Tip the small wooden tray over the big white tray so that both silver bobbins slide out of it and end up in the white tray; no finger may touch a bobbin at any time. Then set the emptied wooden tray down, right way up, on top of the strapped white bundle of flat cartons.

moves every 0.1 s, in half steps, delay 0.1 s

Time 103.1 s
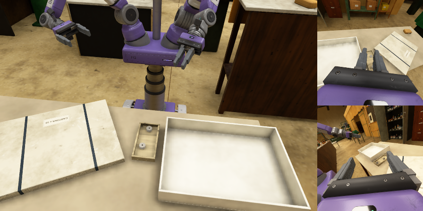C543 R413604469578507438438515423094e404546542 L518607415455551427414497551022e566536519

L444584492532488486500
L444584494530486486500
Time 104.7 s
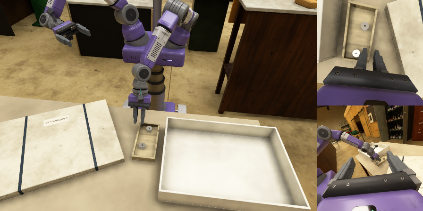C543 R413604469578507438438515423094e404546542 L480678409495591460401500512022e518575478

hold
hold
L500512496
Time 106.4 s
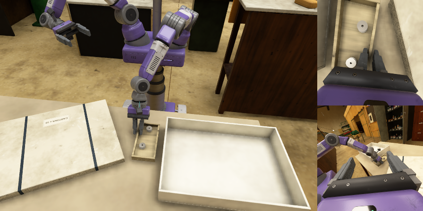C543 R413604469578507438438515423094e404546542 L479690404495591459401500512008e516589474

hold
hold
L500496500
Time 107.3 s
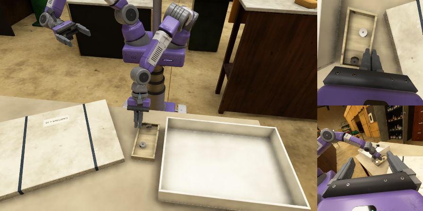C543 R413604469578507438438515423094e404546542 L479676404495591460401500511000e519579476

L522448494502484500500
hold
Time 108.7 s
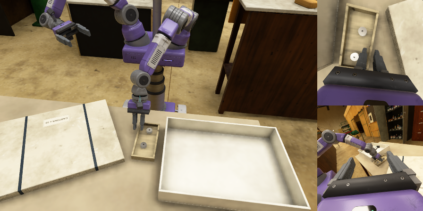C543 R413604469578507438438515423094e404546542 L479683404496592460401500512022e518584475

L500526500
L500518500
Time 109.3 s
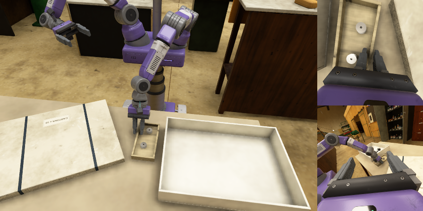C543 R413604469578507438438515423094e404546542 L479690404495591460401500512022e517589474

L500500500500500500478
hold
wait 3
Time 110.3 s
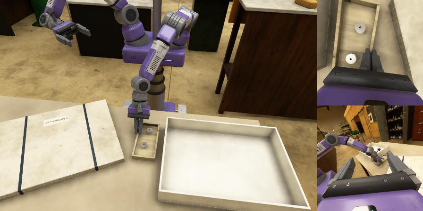C543 R413604469578507438438515423094e404546542 L479689404495592460401500512008e517589474

L502440498498500500500
L502412498
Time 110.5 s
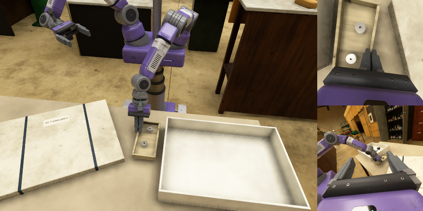C543 R413604469578507438438515423094e404546542 L479686404495592460401500512008e518587474

L508396496498494500500e516434520
L522394494500486500500e516436522
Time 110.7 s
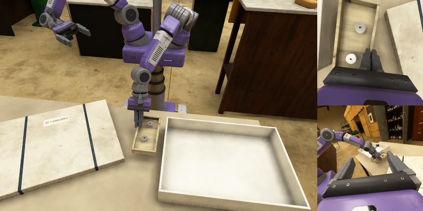C543 R413604469578507438438515423094e404546542 L480675404495591460401500511008e520580476

L540408490500478500500
L562428482498470498500
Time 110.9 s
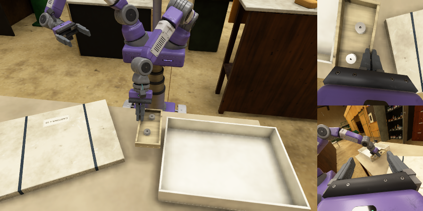C543 R413604469578507438438515423094e404546542 L483664403498592460400499504008e522573478

L578452478498470498500
L586472476498478498500
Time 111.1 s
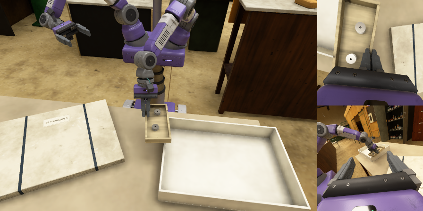C543 R413604469578507438438515423094e404546542 L491657401503592460400500492008e525569480

L576488480500486498500
L556494486
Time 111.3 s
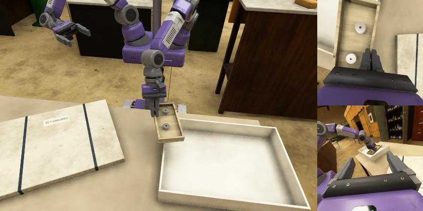C543 R413604469578507438438515423094e404546542 L500655399506591460401500485008e529567480

L530496492498498498500
hold
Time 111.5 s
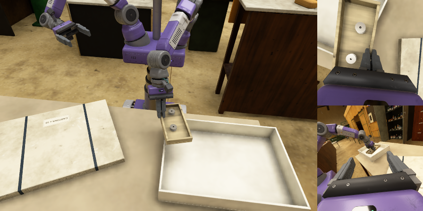C543 R413604469578507438438515423094e404546542 L505655397507592460401500483008e532567479

L502498500
hold
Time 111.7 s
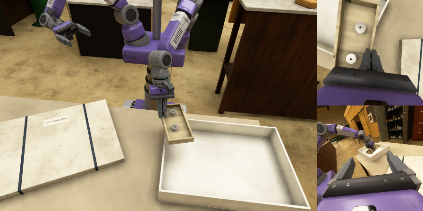C543 R413604469578507438438515423094e404546542 L506655397507591460401500483008e533567479

hold
L504496498496494506500
L508494496494490512500
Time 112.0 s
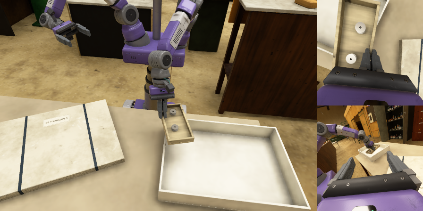C543 R413604469578507438438515423094e404546542 L506655397507591460401500483008e533567479

L514494494494484518500
L514494494492480524500
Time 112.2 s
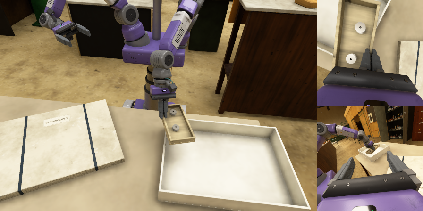C543 R413604469578507438438515423094e404546542 L507654397504591458402495479008e535566480

L514492492490480526500
L516492494492480528500
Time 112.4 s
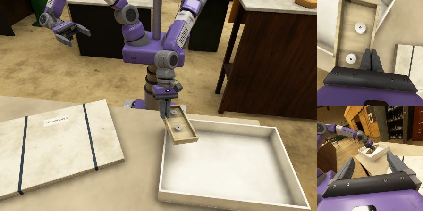C543 R413604469578507438438515423094e404546542 L508654396499590456405485472008e538565480

L518492494492478528500
L518494492492478528500
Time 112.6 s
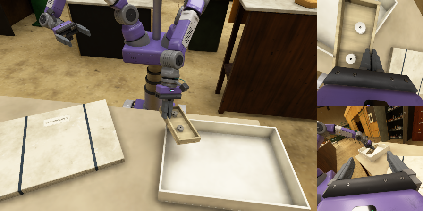C543 R413604469578507438438515423094e404546542 L510653395492588453410473465008e541563481

L516492492492480528500
L516492494492480528500
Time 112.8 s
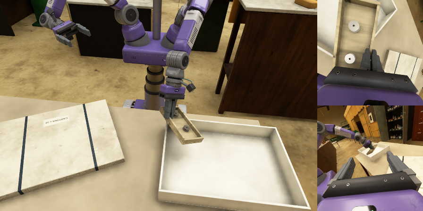C543 R413604469578507438438515423094e404546542 L512653394486585450417462458008e545562482

L516492494492480530500
L518492496494482530500
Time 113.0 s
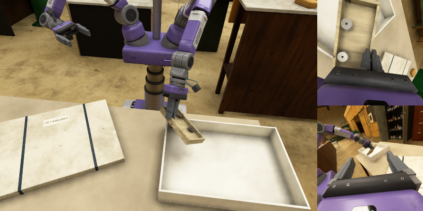C543 R413604469578507438438515423094e404546542 L514652393481582446426452453008e548562482

L518492496494482528500
L518492494492482530500
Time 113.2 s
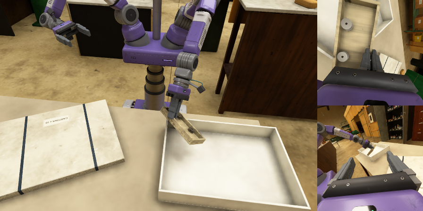C543 R413604469578507438438515423094e404546542 L515652393475578443436442450008e553562483

L516492494492482530500
L518492496492482530500
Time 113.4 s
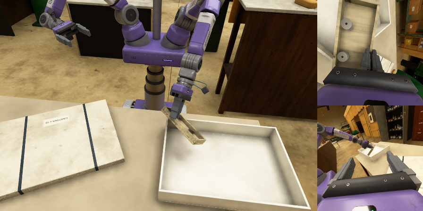C543 R413604469578507438438515423094e404546542 L517651392470573438447434447008e557563483

L518492498492484530500
L520492498492484532500e544516504
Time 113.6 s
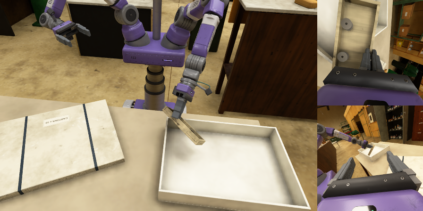C543 R413604469578507438438515423094e404546542 L519650392466567434459427446008e561563484

L518492496490484532500e540518504
L518492498490486530500e538520504
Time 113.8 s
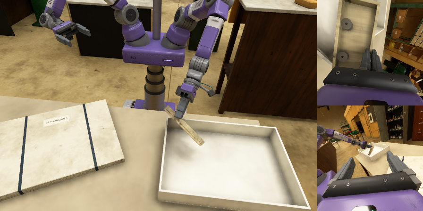C543 R413604469578507438438515423094e404546542 L521650391463561430472421446008e566565485

L520492498490486530500e536520504
L520492498488484532500e534524502
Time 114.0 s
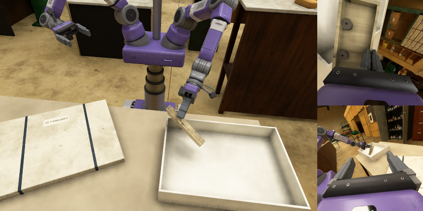C543 R413604469578507438438515423094e404546542 L523649391460553426485416448008e570568485

L520492500488484532500e532526502
L520492500488486530500e532528502
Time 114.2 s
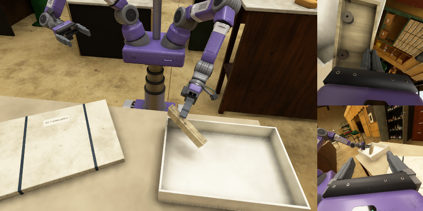C543 R413604469578507438438515423094e404546542 L526648390458545421499413451008e574570485

L520490500486486530500e530530502
L522492502486484530500e526532500
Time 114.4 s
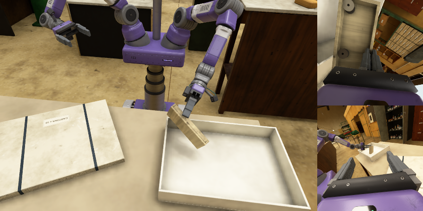C543 R413604469578507438438515423094e404546542 L528647390458534416516411457008e580575486

L522494502486484530500e524532500
L522492502484486530500e526538500
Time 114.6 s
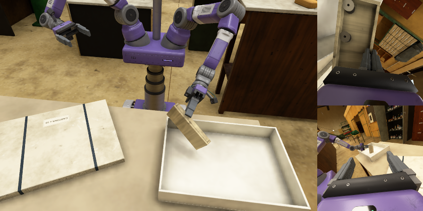C543 R413604469578507438438515423094e404546542 L530647391460527413525411461008e581577486

L522494502484484530500e532548502
L524492504484482528500e528548502
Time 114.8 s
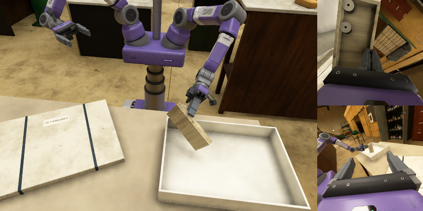C543 R413604469578507438438515423094e404546542 L533646391462517409538413468008e584581486

L524492504482482528500e520544500
L524492506482484528500
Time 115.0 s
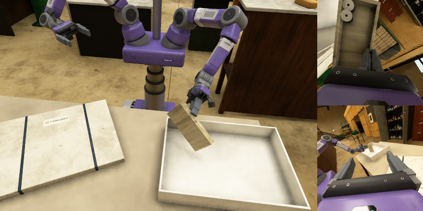C543 R413604469578507438438515423094e404546542 L536646391467508406549416476008e587586486

L524494506484482528500
L526494506484480528500
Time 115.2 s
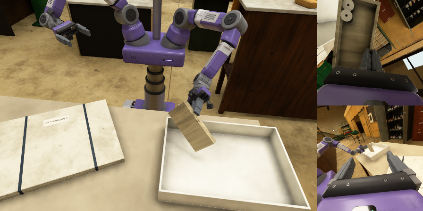C543 R413604469578507438438515423094e404546542 L539645392475496403562422487008e589594486

L524494508482480526500
L522496510484482524500
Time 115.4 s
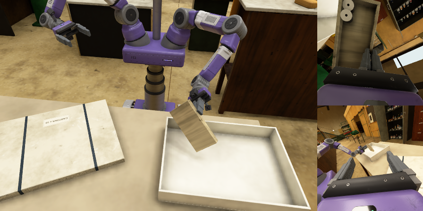C543 R413604469578507438438515423094e404546542 L541644392482490402568427494008e590596486

L522498508486484522500
L520496506488484518500
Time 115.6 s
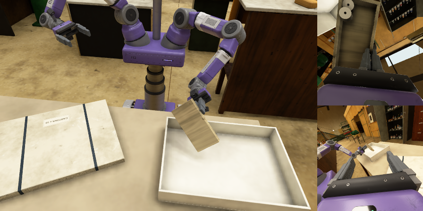C543 R413604469578507438438515423094e404546542 L544644393490483402575434504008e590601485

L512498506492488514500
L508498506494492512500
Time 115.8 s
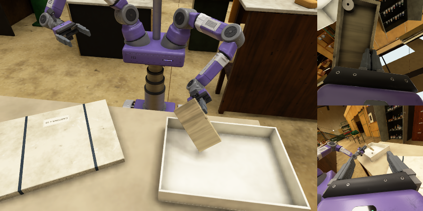C543 R413604469578507438438515423094e404546542 L546644394497478402579440511008e590605485

hold
hold
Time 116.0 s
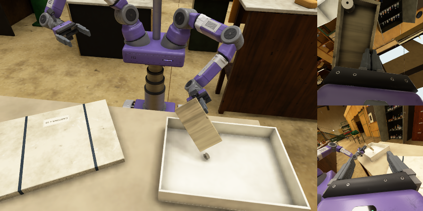C543 R413604469578507438438515423094e404546542 L547644395502476403581444515008e590607485

L500498500498500502500
hold
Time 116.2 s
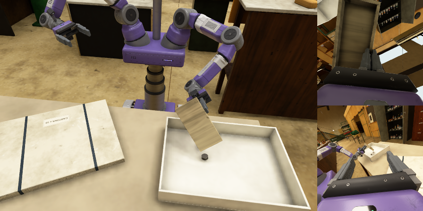C543 R413604469578507438438515423094e404546542 L547644395502476403581444515008e590608485

hold
L490496502496504494500
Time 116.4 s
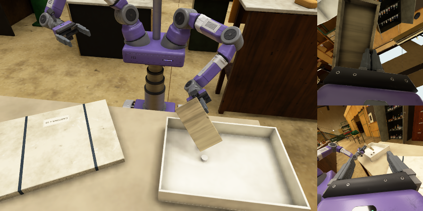C543 R413604469578507438438515423094e404546542 L547644395502476403582445516008e590608485

L476492504494508486500
L462492508494512478500
